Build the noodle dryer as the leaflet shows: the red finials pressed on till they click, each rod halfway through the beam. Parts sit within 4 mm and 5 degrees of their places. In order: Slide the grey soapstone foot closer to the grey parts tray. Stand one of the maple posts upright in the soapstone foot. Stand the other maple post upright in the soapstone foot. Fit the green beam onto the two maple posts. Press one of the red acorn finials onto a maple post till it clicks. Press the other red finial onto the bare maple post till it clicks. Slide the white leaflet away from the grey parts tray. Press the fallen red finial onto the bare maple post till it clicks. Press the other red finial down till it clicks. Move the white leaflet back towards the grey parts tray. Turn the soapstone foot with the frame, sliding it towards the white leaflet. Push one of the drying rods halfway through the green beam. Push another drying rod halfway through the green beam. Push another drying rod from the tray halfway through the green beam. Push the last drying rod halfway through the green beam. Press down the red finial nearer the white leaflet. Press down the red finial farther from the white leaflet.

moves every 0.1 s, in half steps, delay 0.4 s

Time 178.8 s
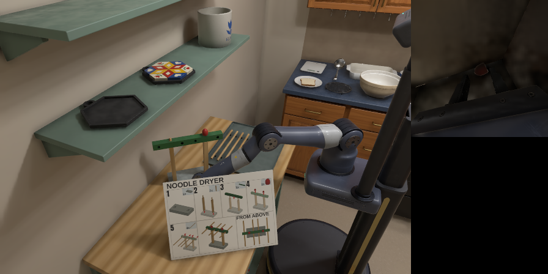C536 R495749422510544411401501489044e557675488

R503506486500500500500
R504502488
R503500493
hold
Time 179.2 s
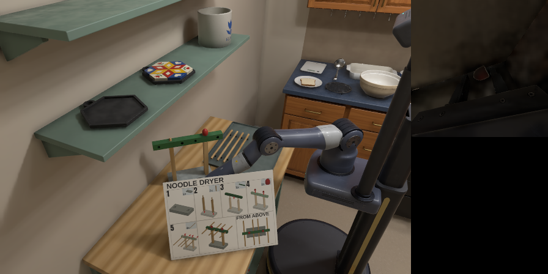C536 R495752417510544411401500489044e557678486

hold
R503498501500500500475
hold
hold
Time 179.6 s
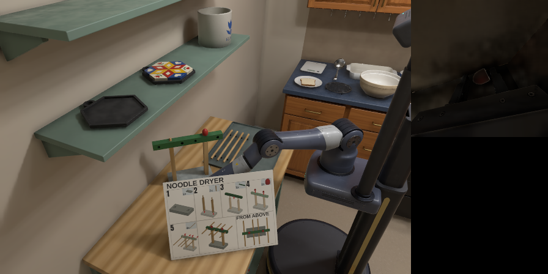C536 R495753415510544411401500489044e557679485

hold
R502498503
R502494511
R502488518
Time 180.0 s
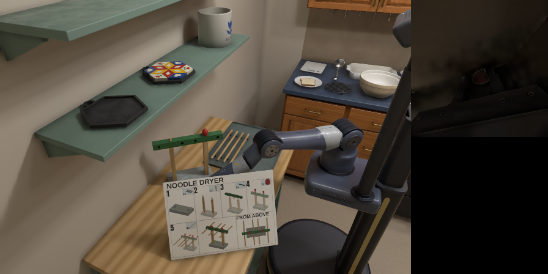C536 R495753415510544411401500489031e557679485

R500482526
R499478533
R497472542
R498470546
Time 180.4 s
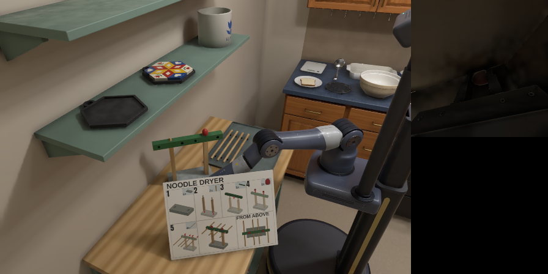C536 R495752416510544411401500489030e557678486

R499470540
R499476533
R500484519
hold
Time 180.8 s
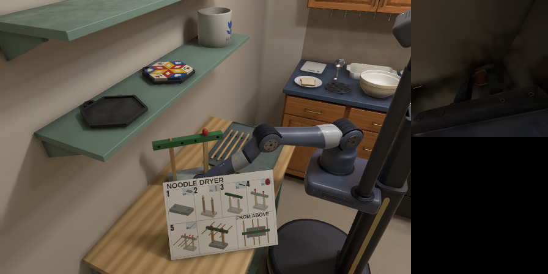C536 R494747424510544411401500489030e557672491

hold
hold
R514490519506500501500
R527480540510500501500
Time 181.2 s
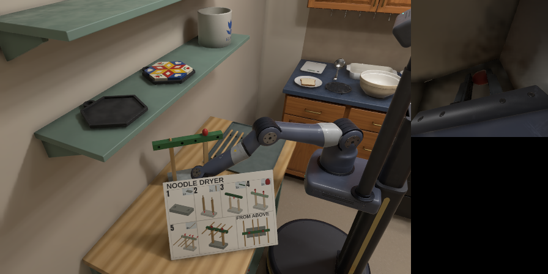C536 R494744430510544411401500489030e557669493

R539470556515502502500
R551466565521502504500
R559462569524504504500
R562460567525506506500
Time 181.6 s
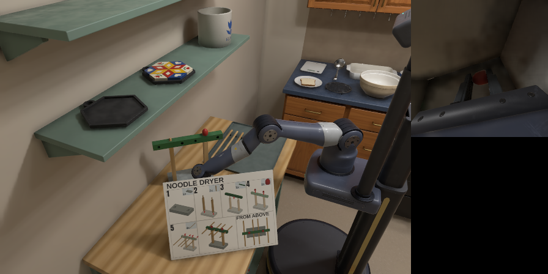C536 R496742434509547412401500489030e558663495

R565458568524508509500
R567460567521510508500
R568466569519508507500
R566472572514506508500
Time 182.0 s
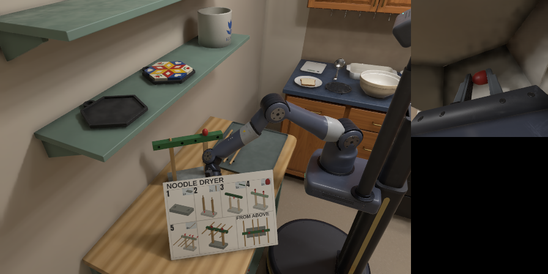C536 R506735446505559420400498493030e563646499

R561480577510504505500
R556492583505502504500
R546504587499498503500
R538514589496492500500
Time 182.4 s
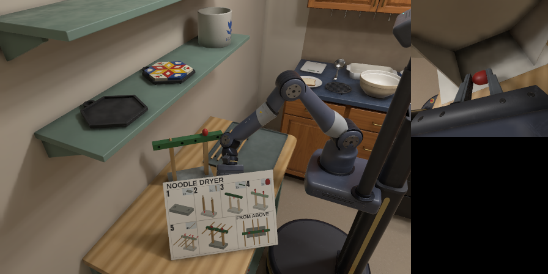C536 R522727463494571430400492500030e580621506

R529526590493488497500
R523536587492484495500
R519540589491482494500
R518538590492482495500
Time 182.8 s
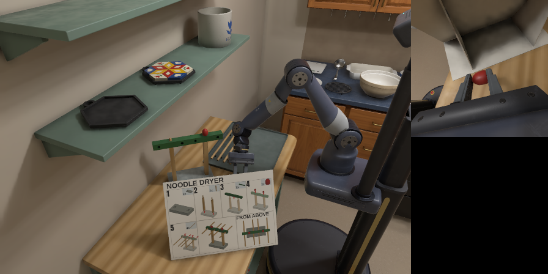C536 R531727480493572431401489499030e585617513

R520532593495482496500
R524522593497484495500
R529510593499488494500
R531502593500490493500
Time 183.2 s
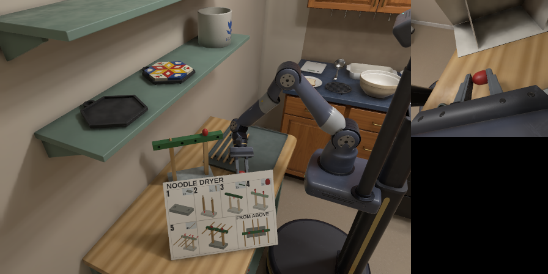C536 R536735499504568426401493488030e580624526

R530500587499492494500
R527506575499494494500
R520516551
R513526532499498498500
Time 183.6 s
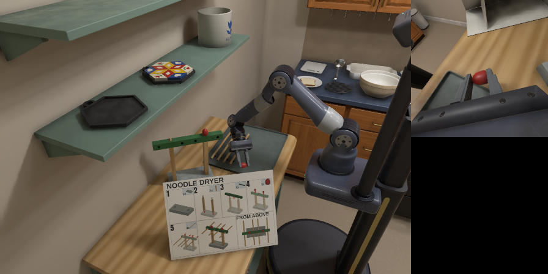C536 R541739520514566426403496478030e578633540

R507528515
R502528503
R502516499
R502504499
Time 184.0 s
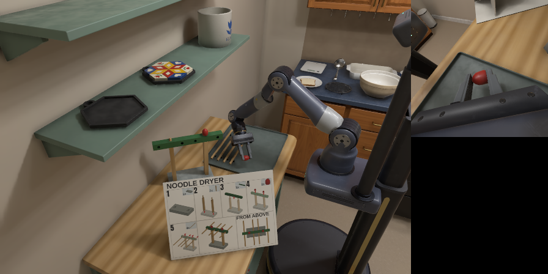C536 R546741534519564426403499474030e580638549

hold
hold
hold
hold
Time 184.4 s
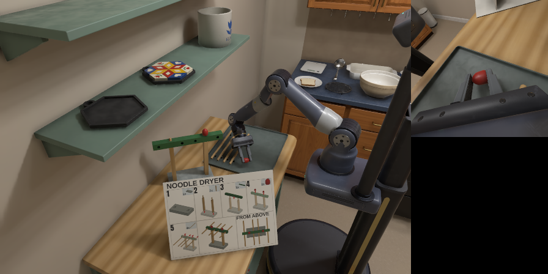C536 R546746536520564426404499474030e578642551

R502498496
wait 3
R502508499
R502520499
R502526499
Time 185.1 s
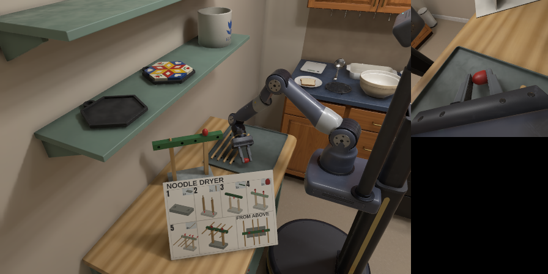C536 R546746535520564426404499474030e578642551

R501526502
R501520502
R502512499500500500513
R502504499
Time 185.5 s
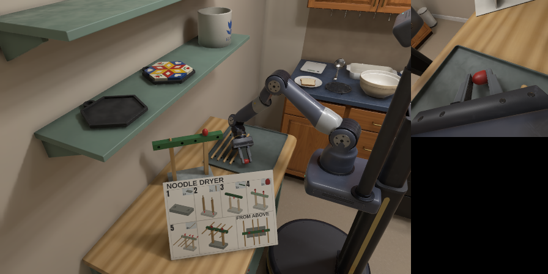C536 R546749535520564426404500474030e577645552

hold
hold
R503496501
R503484501
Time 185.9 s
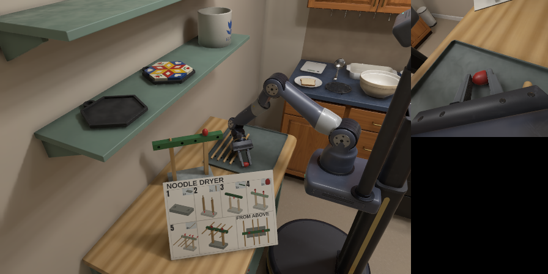C536 R546753535520564426404500474036e576647552

R502470503
R500460504502504499500
R500458504502508499500
R499464503503516498500
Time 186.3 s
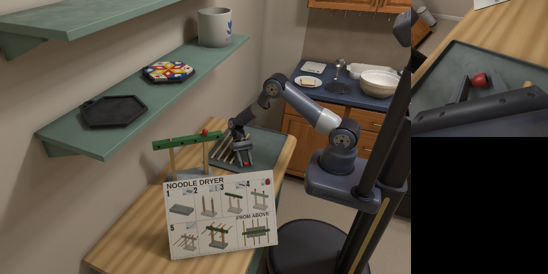C536 R546753535520564426404500474043e576646552

R500474500503524498500
R499484498503530498500
R501492497505534497500
R501494497508536498500
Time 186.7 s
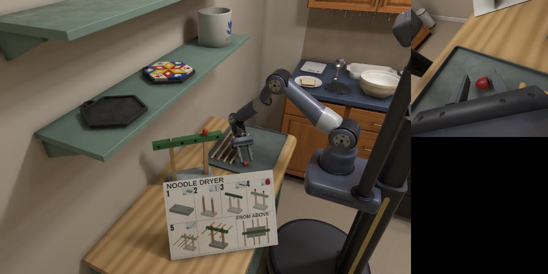C536 R546745536517565426402500478043e580639551

R502494499508536498500
R502494499505534497500
R502494499505534497500
R502494499507536496500
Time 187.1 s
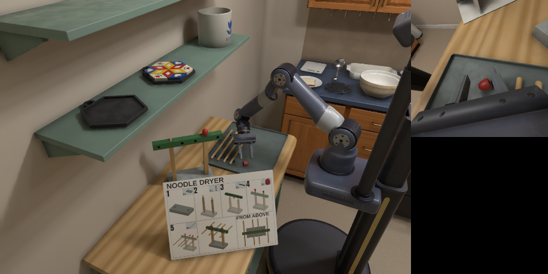C536 R545742536501567426400503502043e585632551

R502494499507536496500
R502492499505536497500
R500492500506534499500
R501494502506536499500
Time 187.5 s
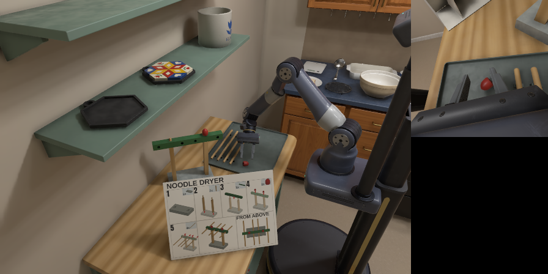C536 R545741536483571431404505528043e591626550

R503494501505536497500
R503494501505534497500
R503494501508536498500
R503496501508536498500
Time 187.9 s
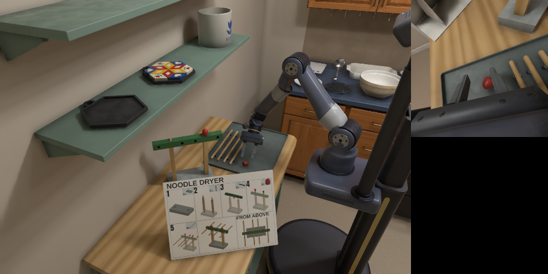C536 R545739536467574441416505554043e595620547

R503496501505536497500
R504494502505534497500
R505494504507536496500
R505492504507534496500
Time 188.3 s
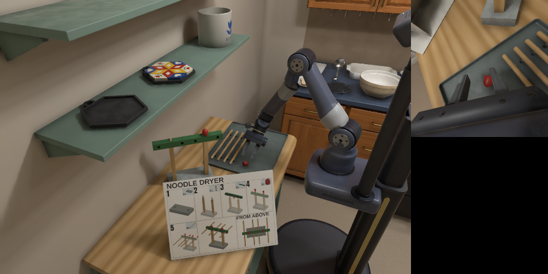C536 R545738536454577456434503575043e599615542

R505494504505532497500
R505494504504526495500
R504496502502520496500
R503498501502510499500
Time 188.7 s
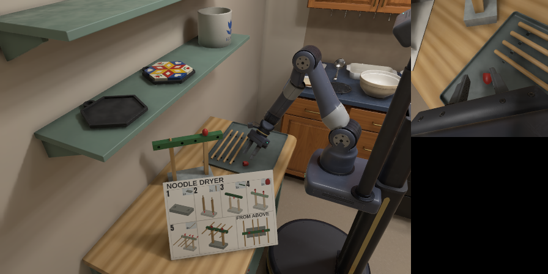C536 R546737537447580473456502590043e602610536

hold
hold
hold
hold
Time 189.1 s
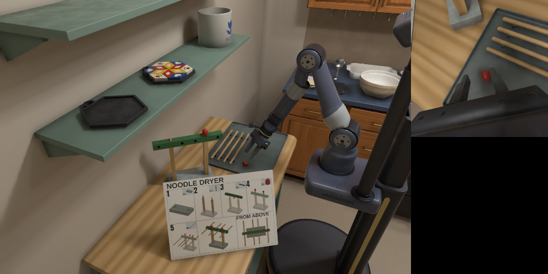C536 R547737537445582484473500596043e603608533

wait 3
R498514504500504500500
R495532508500506500500
R494544509500508500500
R495548508500508500500
R496546505
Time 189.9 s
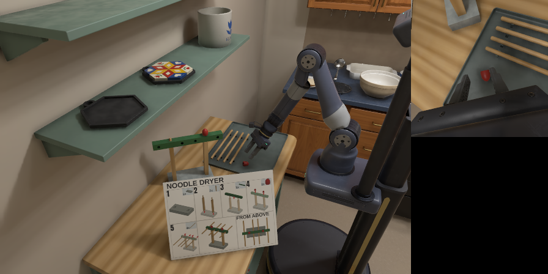C536 R546736537445582485473500596043e603608533

R497542502500502500500
R498532501
R500522500
R502510499
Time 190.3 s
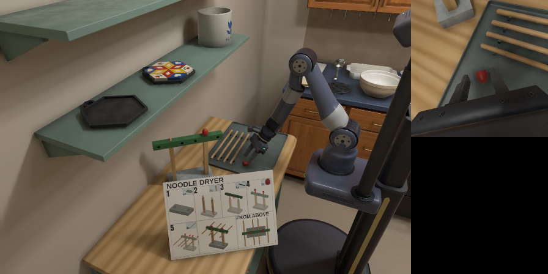C536 R545745539444582488479500598043e595615537

hold
hold
R500500500501500502472
hold
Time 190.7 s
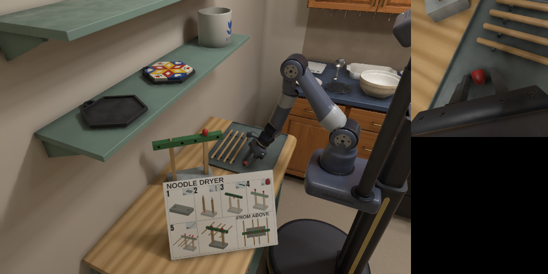C536 R544753539444582488479500598043e589621540

hold
R503498501
hold
hold
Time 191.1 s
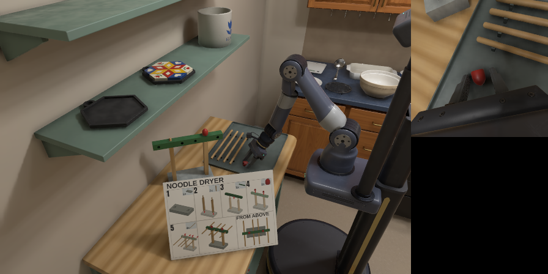C536 R544753539444582489480500598038e588622540

R502496499
R502480499
R502464499
R502456499
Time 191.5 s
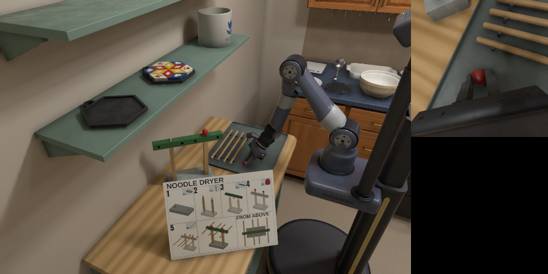C536 R544753539444582489480500598025e588622540

R501458502
R501474502
hold
hold
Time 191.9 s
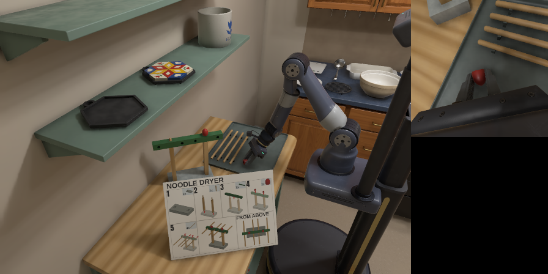C536 R544749539444582489480500598025e591618538

R492494498493506500500
R483488496487512501500
R476484496482516504500
R469480496477520505500
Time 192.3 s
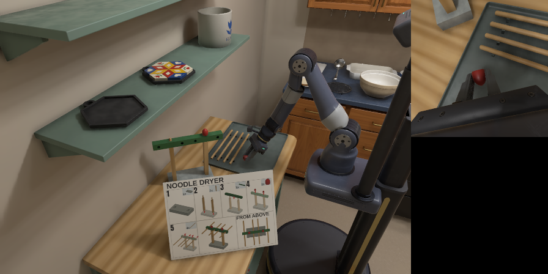C536 R544744539444582489480499598025e596614536

R465478496474524504500
R465476496473524505500
R467474497472522503500
R467470499472522503500
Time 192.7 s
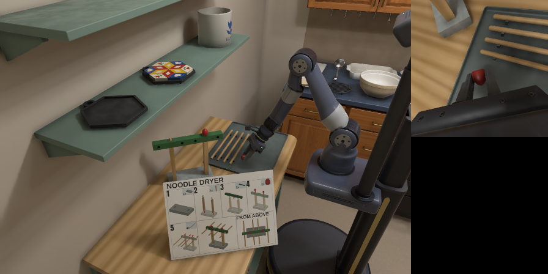C536 R541742538442580486487508599025e596614535

R465470500472522503500
R463468501471522502500
R465466500471522502500
R466464502471520502500
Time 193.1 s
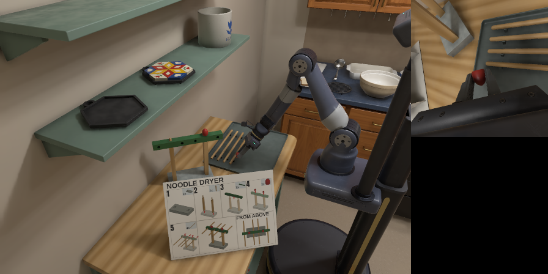C536 R533737537437575481504528596025e596614535

R465464505471520502500
R464464506469520500500
R464462503468520498500
R465462505470520497500
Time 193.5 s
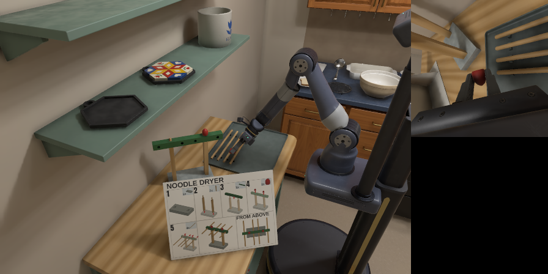C536 R525730538432569476519548585025e597613534

R465464505470518497500
R465464505470518497500
R463464504467518497500
R464464503468518494500
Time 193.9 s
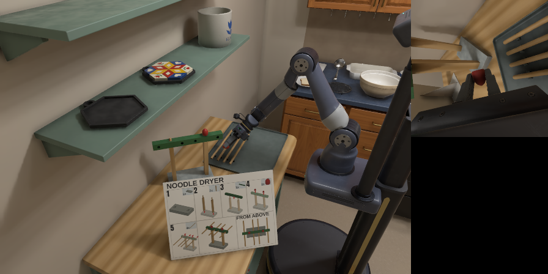C536 R517722538428563471531566568025e597613534

R466464502468516494500
R465464500468516494500
R462464500467516492500
R464464499469514491500
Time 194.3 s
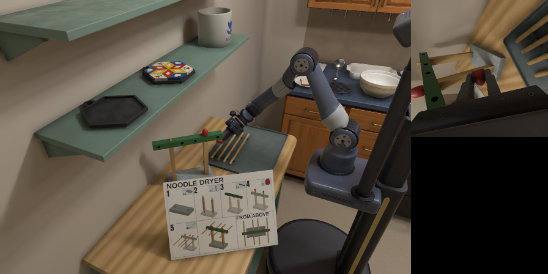C536 R508714539426558467541579546025e597613534

R466464498469514491500
R465464496468514489500
R465462493469512488500
R466462490469512488500
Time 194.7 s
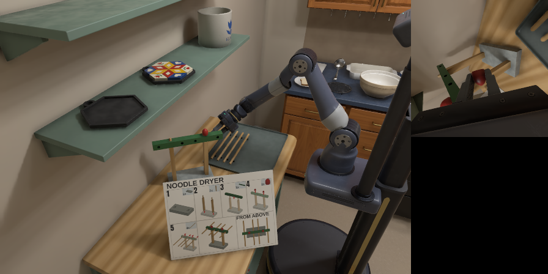C536 R500707539425554462550584520025e596614534

R466460490468512487500
R465458489468512487500
R466456486468510487500
R468458482469510484500
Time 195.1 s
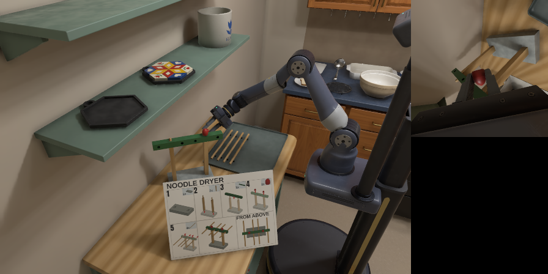C536 R492699538425551457558581495025e594615534

R469460479469510484500
R469462477469510484500
R470464474470508481500
R471466471471508480500
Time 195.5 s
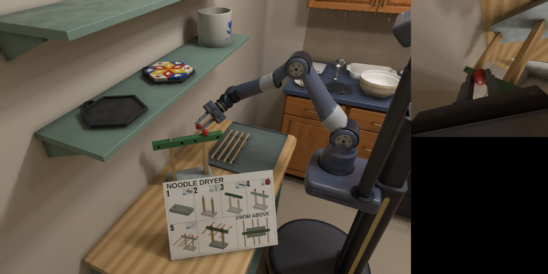C536 R483689535427547451565569468025e591617533

R473472467473508479500
R473474463473508479500
R473478460472508477500
R475482459474506476500
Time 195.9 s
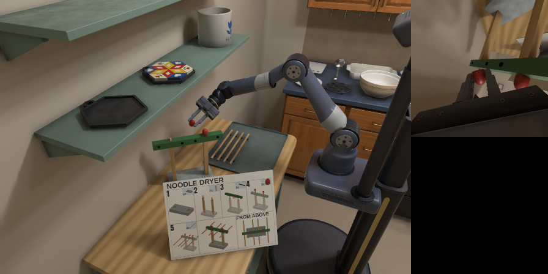C536 R476682530429546446570552452025e588619532

R476486456474506476500
R476492456476506477500
R480502460481504481500
R485512467487504487500
